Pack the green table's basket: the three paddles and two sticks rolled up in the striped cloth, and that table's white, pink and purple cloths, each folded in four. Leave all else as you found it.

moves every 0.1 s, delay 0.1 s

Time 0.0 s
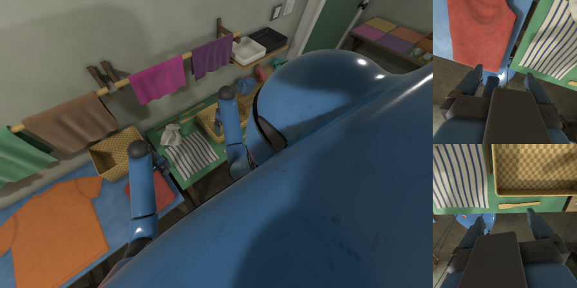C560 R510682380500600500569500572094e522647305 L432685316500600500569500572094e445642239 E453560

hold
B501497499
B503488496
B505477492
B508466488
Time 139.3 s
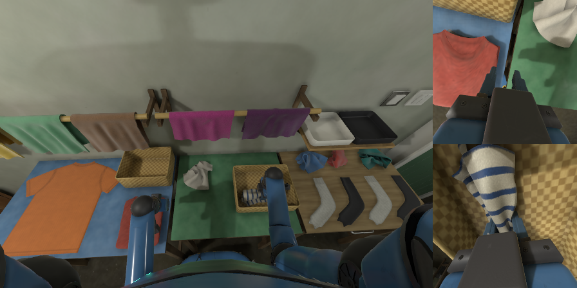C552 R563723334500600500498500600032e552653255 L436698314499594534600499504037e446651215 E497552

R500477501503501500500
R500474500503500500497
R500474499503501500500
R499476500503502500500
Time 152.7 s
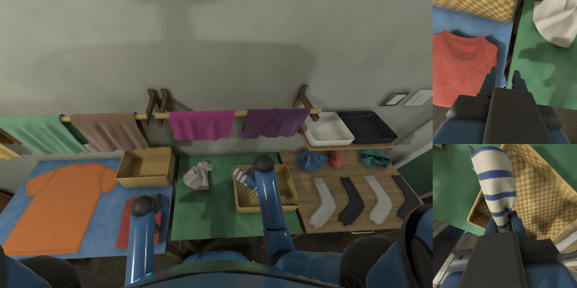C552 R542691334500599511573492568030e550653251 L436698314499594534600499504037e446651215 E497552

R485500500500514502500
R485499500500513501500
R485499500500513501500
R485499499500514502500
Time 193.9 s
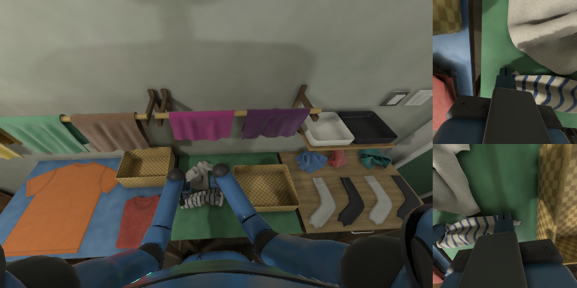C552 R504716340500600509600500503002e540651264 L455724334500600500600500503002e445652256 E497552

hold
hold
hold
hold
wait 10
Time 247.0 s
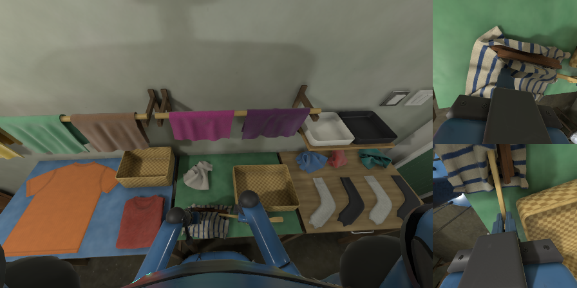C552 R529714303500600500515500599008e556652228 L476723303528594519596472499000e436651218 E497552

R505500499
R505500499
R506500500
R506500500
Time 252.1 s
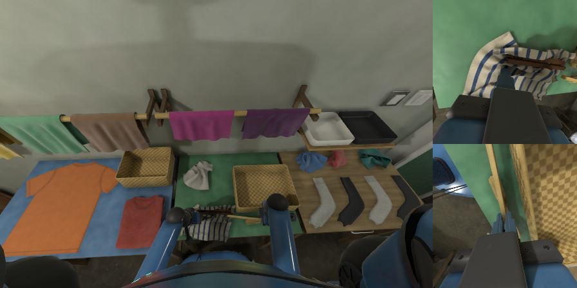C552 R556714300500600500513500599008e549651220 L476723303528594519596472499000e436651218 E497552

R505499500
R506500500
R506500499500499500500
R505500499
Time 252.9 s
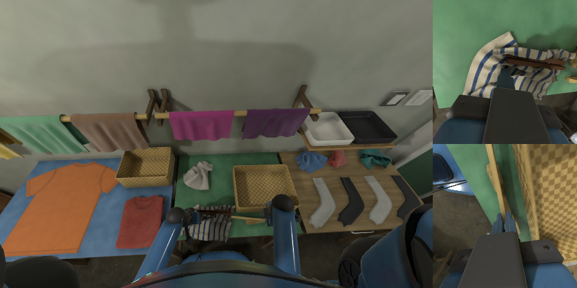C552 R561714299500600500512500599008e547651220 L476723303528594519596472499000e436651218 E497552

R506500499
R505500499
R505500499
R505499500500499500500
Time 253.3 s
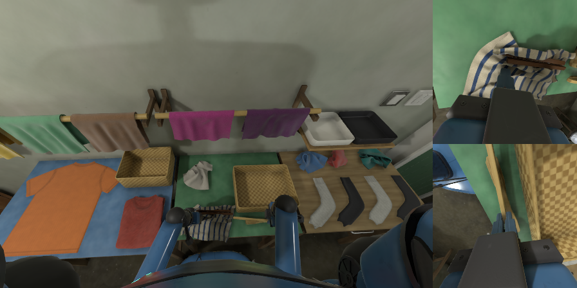C552 R563714298500600500511500599008e546651220 L476723303528594519596472499000e436651218 E497552

R505499500
R504500500
hold
hold
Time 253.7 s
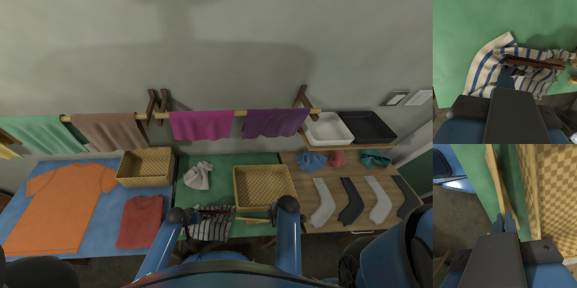C552 R565714298500600500510500599008e545651221 L476723303528594519596472499000e436651218 E497552

R507500498500499500500 L499500499499500502500
R515500496500497500500 L498495499499500503500
R520500495500497501500 L499490500499500503500
R520499495500497501500 L499488499498500503500
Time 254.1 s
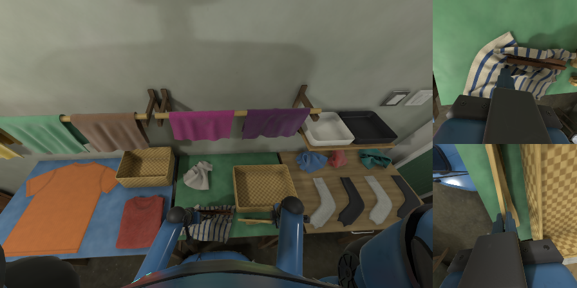C552 R569714297500600500508500600008e544651221 L476722303526595518597474499000e436651218 E497552

R512499496 L499487499498499503500
L499487500499499504500
L500492500
L500497500
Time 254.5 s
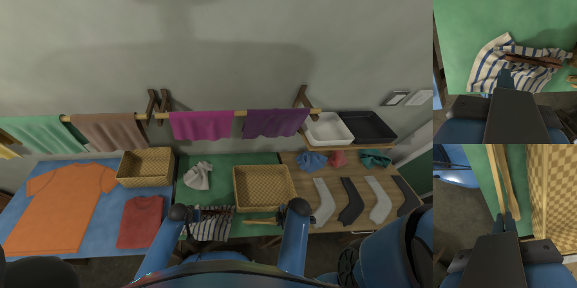C552 R574714295499600500505500600008e541651223 L475716303520597516598480501000e436651219 E497552

hold
L500500500
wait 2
R500501500
R501501500
hold
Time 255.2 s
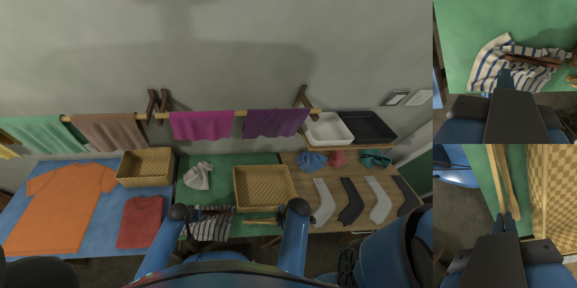C552 R574714295499600500505500600008e542651222 L475716302520597516598480501000e436651219 E497552

hold
hold
R508499497495498501500 L496492503498500503500
R516499495490497501500 L493483507497500505500
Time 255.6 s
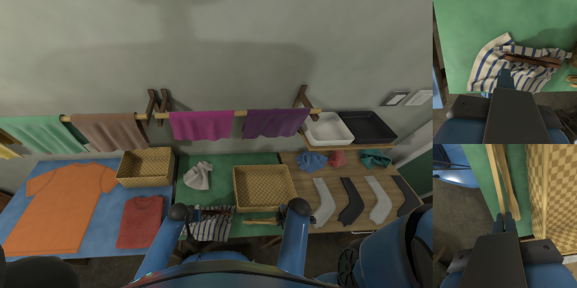C552 R575714295499600499505501600008e542651223 L475716302519597515598480501000e436651219 E497552

R519500495489497501500 L492480510498499506500
R520500495490497501500 L490481512498499507510
R518502494493497501500 L488484514497499507509
R515505495495498501500 L487488515497499506521
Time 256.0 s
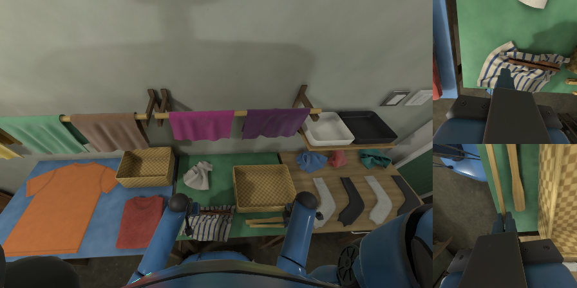C552 R583714292497599484500516599008e544653232 L471707307510599512599490502000e438652224 E497552

R514508496497498501500 L486491515498500505500
R512509496498498501500 L487492516498500505530
R510509497498499500500 L489494514499499504500
R508508498 L491495511499500503500
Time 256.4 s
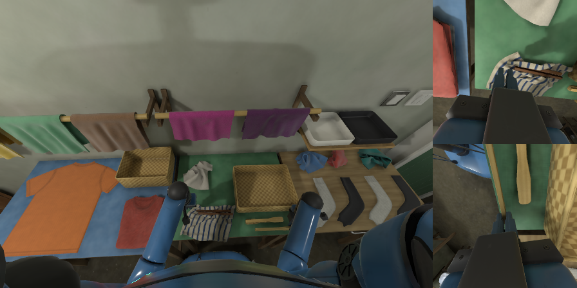C552 R589718291495598480497520598008e547653237 L465703314502600509600498503012e441653232 E497552

L495497506499500502500
L498499502
hold
R500500500500500501500
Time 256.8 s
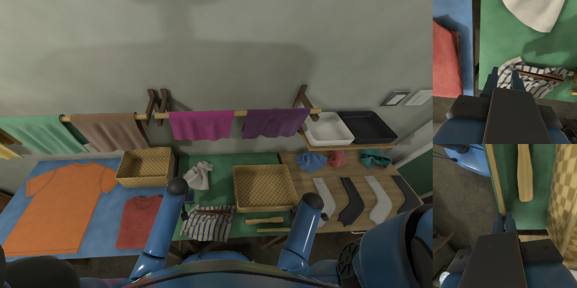C552 R590720290496598479497521598008e547653237 L463702316500600508600500503030e442654235 E497552

R500500500
L501500500
hold
hold
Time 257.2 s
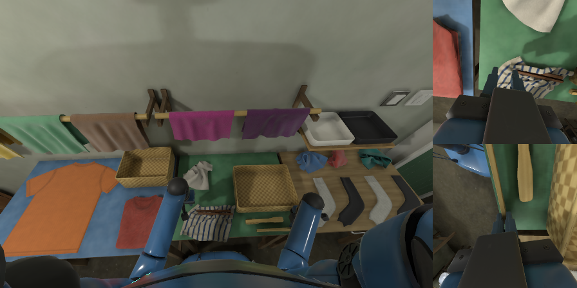C552 R590720290495598479497521598008e547654238 L463702316500600508600500503030e442654235 E497552

hold
R500501500
R500503500
R500504500
R500505500
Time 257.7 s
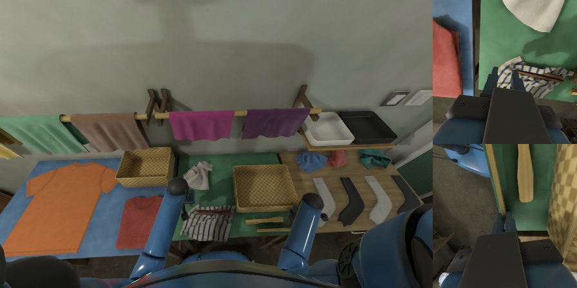C552 R590720290495598479497521598008e547654238 L463702316500600508600500503030e442654235 E497552

R500500500
hold
hold
hold
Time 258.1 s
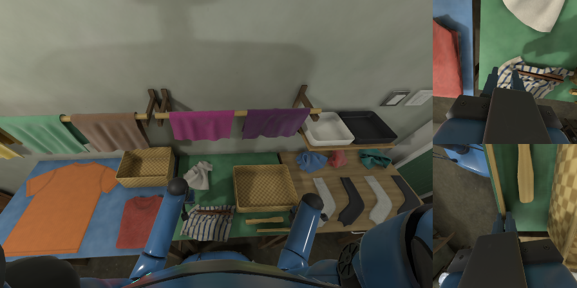C552 R590721290495598479497521598008e547654238 L463702316500600508600500503030e442654235 E497552

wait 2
R501500502500499499510
R501500503500499499523
R500500504
R500500504501500500532
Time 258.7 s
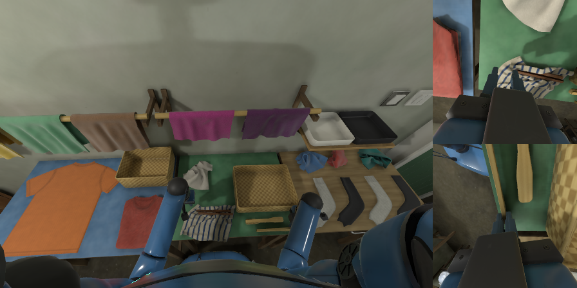C552 R591721291496598479496521598008e548654238 L463702316500600508600500503030e442654235 E497552

R500500504
R499500504
R499500504
R500499504
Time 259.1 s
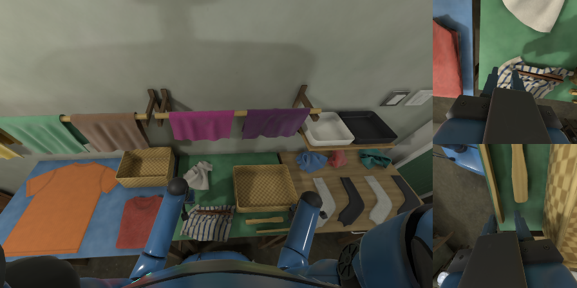C552 R590721293496598479496520598040e548654239 L463702316500600508600500503030e442654235 E497552

R500499504501500500500
R500499505502500500500
R500499506503500499500
R500499507503500499500
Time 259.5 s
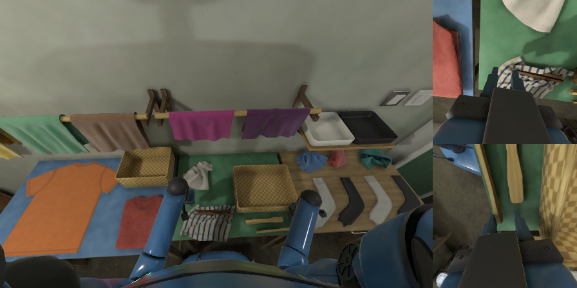C552 R590721295496598481496519598040e549654240 L463702316500600508600500503030e442654235 E497552

R499499506503500499500
R499497505503500499500
R498492503502500499500
R496486501501500498500
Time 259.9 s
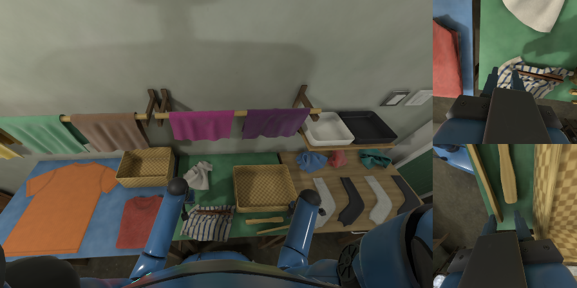C552 R590720297498599485496515599040e548654239 L463702316500600508600500503030e442654235 E497552

R494483500500500498500
R495483499500499498500
R497490500
R499497500
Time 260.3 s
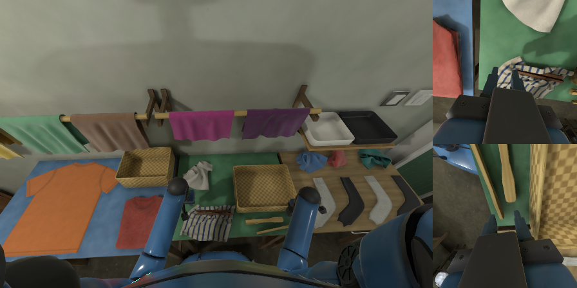C552 R588714298501599486496514599040e547653237 L463702316500600508600500503030e442654235 E497552

hold
hold
R489499500 L498500498499500499500
R476497499501500500500 L496500496
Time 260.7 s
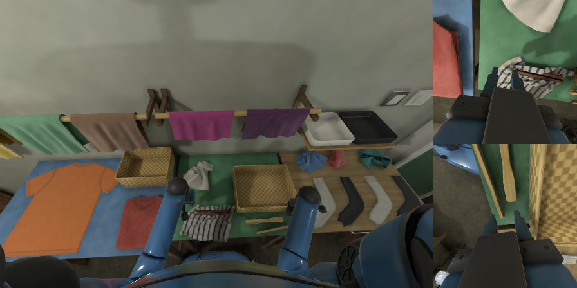C552 R588712298501599486496514599040e547653237 L463702316500600508600500503030e442654235 E497552

R467496499502500500500 L494499495498500498500
R463496499502501501497 L492499494497500498500
R459496499502501501500 L492500493497500498500
R456496500502500501500 L493500494498500498500
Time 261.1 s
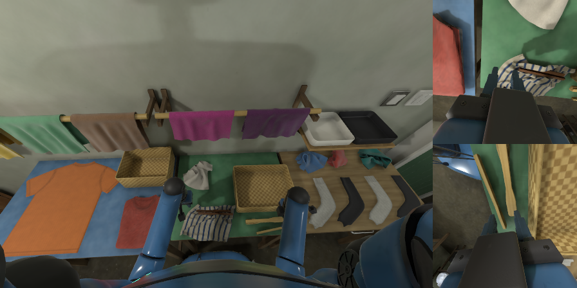C552 R575711298501599488497512599040e546653230 L461702315503600505600497503030e442654234 E497552

R455496500502500501500 L493500494498500497500
R455496500502500501500 L493500493498500497500
R456497500502500502500 L493500493498500498500
R458498500502501502500 L495500494499500498500
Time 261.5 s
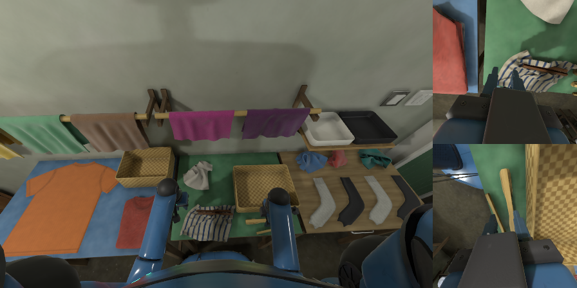C552 R555709298502600491497509600037e550652223 L457702312507600501600493504030e442653232 E497552

R459500501502501501500 L496500494500500497500
R460500501502500501500 L496500494500500497500
R461500502503501501500 L497500494500500498500
R462500503503501501500 L497499495500500498500
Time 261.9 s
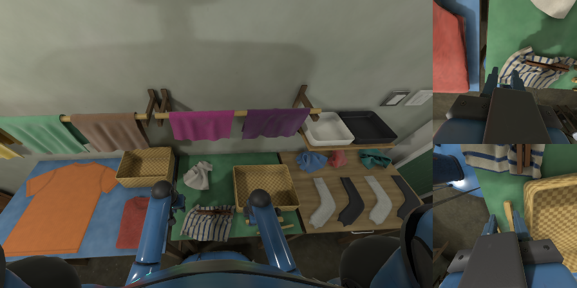C552 R537709298501600495497506600037e556652224 L455702309511599501599489504030e442653229 E497552

R462500504503501501500 L497499494500500497500
R463500505502502501500 L498500494500500497500
R464500506501502501500 L498500494500500497500
R465500507501501501500 L498500495500500497500
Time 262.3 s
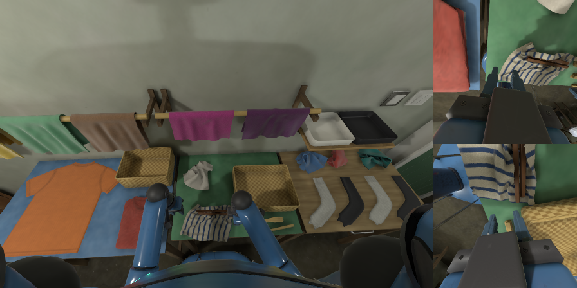C552 R520709300501600499499501600037e558653230 L454702306515599501599485504030e443653227 E497552

R465502510501501501500 L498501494500500497500
R465504513 L498501493500500497500
R466507516500502501500 L498502493500500497500
R469508517 L498502494500500497500
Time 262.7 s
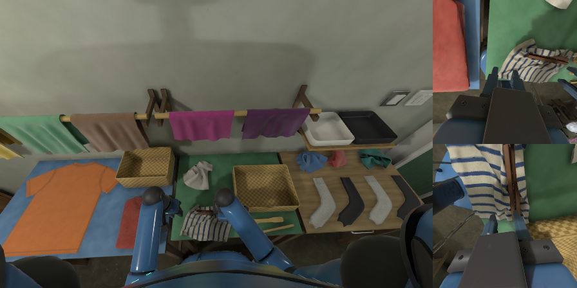C552 R505710305500600500501500600037e552654241 L453702304520598501598480504030e443652224 E497552

R474508515500502500500 L499502495500500497500
R480506512 L499501496500500497500
R489503507 L499501498
R497500502500500501500 L500500499
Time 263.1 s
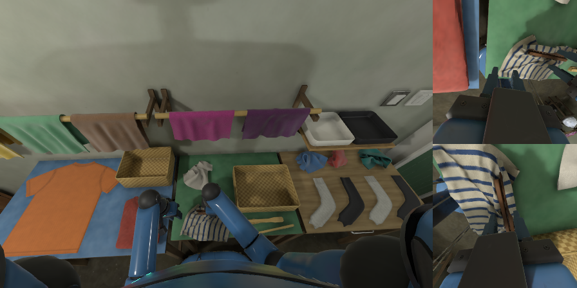C552 R493713311501600500504500600037e545653250 L453703301524597501597476504030e445652221 E497552

hold
hold
R509501500500500500497
R518503500
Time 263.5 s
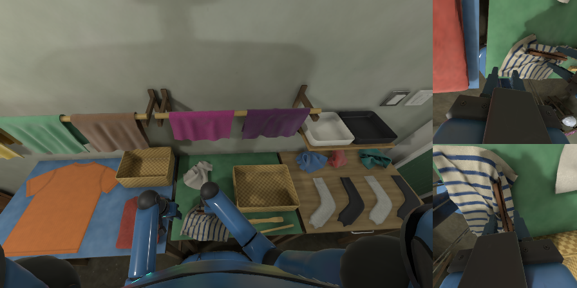C552 R492713312500600500504500600037e544653251 L452703301524597501597476504030e444652221 E497552

R524503499500499500500
R528503499
R527504500500499500500
R524505500
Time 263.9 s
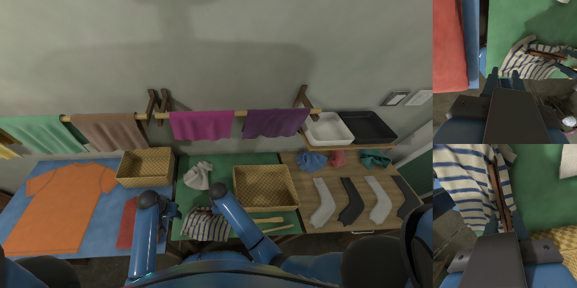C552 R501715312500600500503500600034e549654246 L453703301524597501597476504030e445652221 E497552

R519509499
R514511500
R508508500
hold
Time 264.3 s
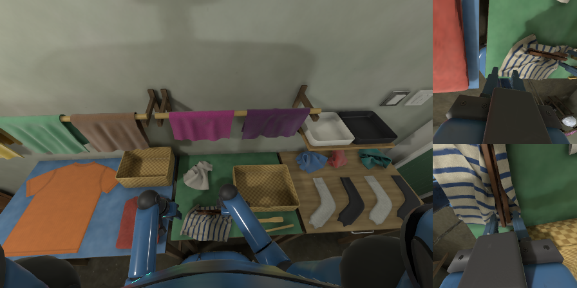C552 R511718312499600500502500600034e551654243 L452703301524597501597476504030e445652221 E497552

hold
hold
R500500500
R500503500
R500505500
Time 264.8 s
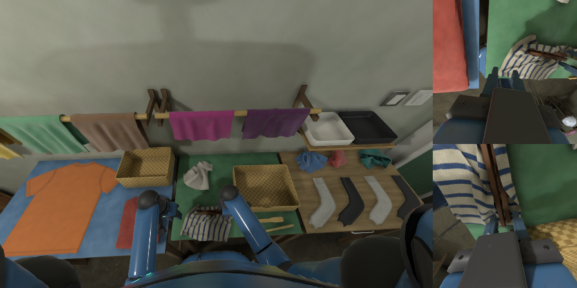C552 R512719312500600500502500600034e551654243 L453703301524597501597476504030e445652221 E497552

R499505500
R499505500
R500505500
R500504500501500500497
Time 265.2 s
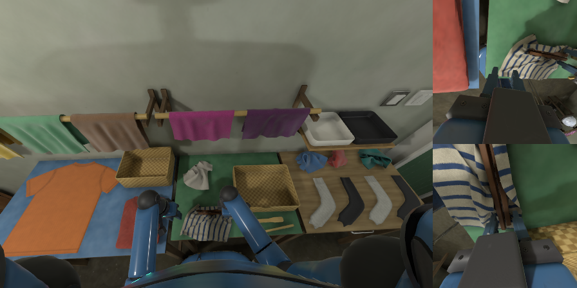C552 R511722312500600500502500600034e551654243 L453703301524597501597476504030e445652221 E497552

R500502500501500500509
hold
hold
hold
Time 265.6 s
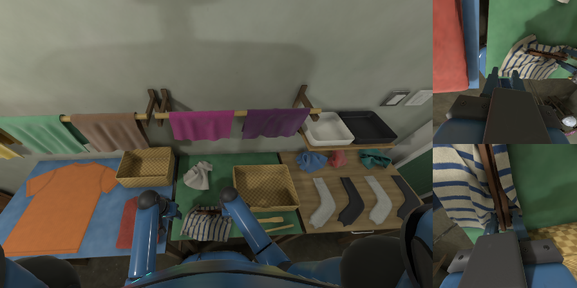C552 R511723312500600501502499600033e551654243 L452703301524597501597476504030e445652221 E497552

hold
hold
R500500499500500500495
hold
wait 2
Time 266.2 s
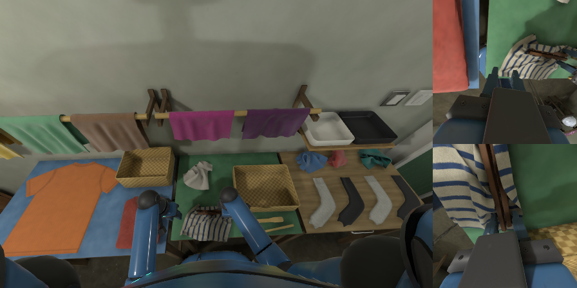C552 R511723311500600501502499600031e551654242 L453703301524597501597476504030e445652221 E497552

R500500501500500500495
hold
R500500500500500500495
hold
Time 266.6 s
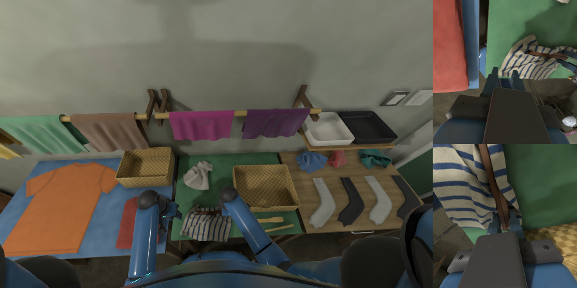C552 R511723312500600501502499600022e551654243 L453703301524597501597476504030e445652221 E497552

hold
hold
R500499500500500500495
hold
R500500500
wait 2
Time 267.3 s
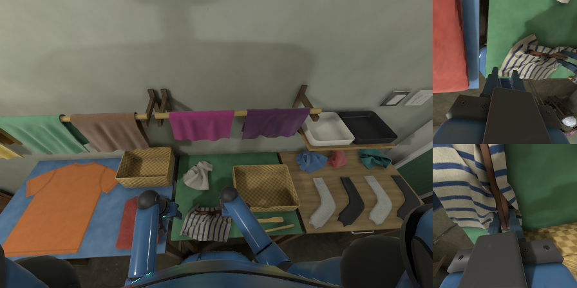C552 R511723312500600501502499600021e551654243 L453703301524597501597476504030e445652221 E497552

hold
R500492499
R500483499
R499478498
R499477498499500500500
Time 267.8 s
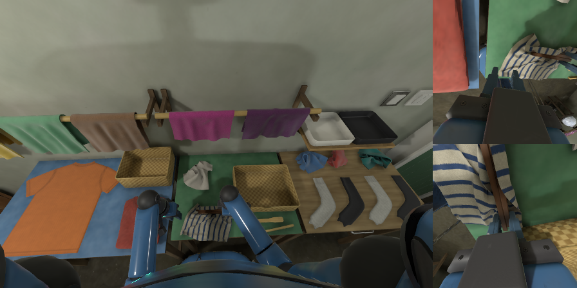C552 R511718311500600501502499600021e551654242 L453703301524597501597476504030e445652221 E497552

R499480498
R499484499
R500491500
hold
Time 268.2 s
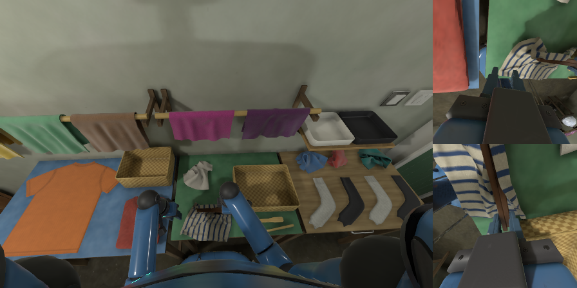C552 R511710311500600500502500600021e552654242 L453703301524597501597476504030e445652221 E497552

hold
hold
hold
hold
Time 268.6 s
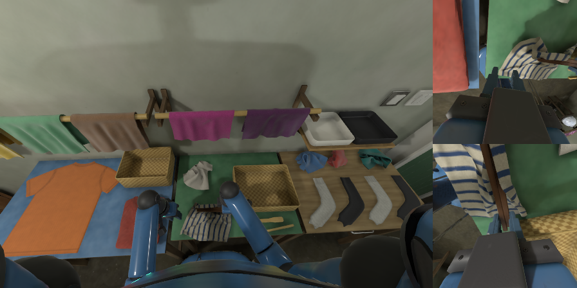C552 R511710311500600500502500600021e551654242 L452703301524597501597476504030e445652221 E497552

hold
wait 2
L505506501500500501495
L510512502
L513516503500500502500
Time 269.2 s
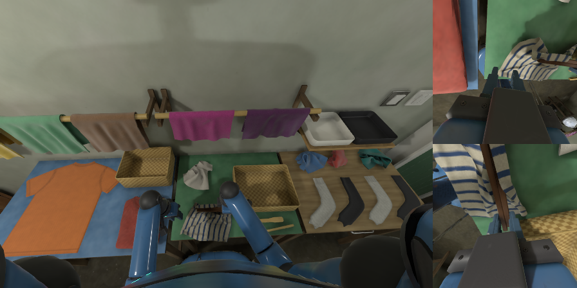C552 R511710311500600500502500600021e552654242 L454705301524597501597476503030e444652221 E497552

L515518504501500502500
L514518504501500502495
L512517503
L510516502500500500495
